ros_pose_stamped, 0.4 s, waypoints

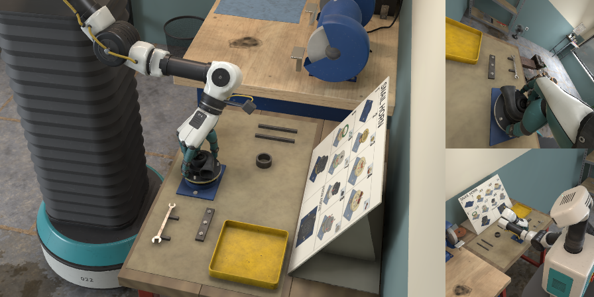R 483 -439 58, 3 0 -100, -58 -81 -1, 55, tips 14 -1 124, 15 96 125, 7 44 68, -10 42 59, -22 41 53. Base. Camera 726 -1465 1010, -14 75 -65, 98 18 0
pose: {position: {x: 0.4826, y: -0.4390, z: 0.0576}, orientation: {x: -0.952, y: 0.306, z: -0.015, w: 0.002}}
gripper: {position: 0.0553}
thumb: {thumb_x: 0.0144, thumb_y: -0.0005, thumb_z: 0.1244}
index: {index_x: 0.0148, index_y: 0.0956, index_z: 0.1253}
middle: {middle_x: 0.0065, middle_y: 0.0439, middle_z: 0.0676}
ring: {ring_x: -0.0104, ring_y: 0.0417, ring_z: 0.0591}
little: {little_x: -0.0221, little_y: 0.0407, little_z: 0.0534}
base: {forward: 0.0000, left: 0.0000, turn_left: 0.000}

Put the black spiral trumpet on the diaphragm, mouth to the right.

pose: {position: {x: 0.4834, y: -0.4391, z: 0.0716}, orientation: {x: -0.952, y: 0.306, z: -0.015, w: 0.002}}
gripper: {position: 0.0544}
thumb: {thumb_x: 0.0154, thumb_y: 0.0000, thumb_z: 0.1244}
index: {index_x: 0.0149, index_y: 0.0943, index_z: 0.1253}
middle: {middle_x: 0.0066, middle_y: 0.0440, middle_z: 0.0730}
ring: {ring_x: -0.0104, ring_y: 0.0412, ring_z: 0.0642}
little: {little_x: -0.0217, little_y: 0.0396, little_z: 0.0583}
base: {forward: 0.0001, left: 0.0001, turn_left: 0.000}
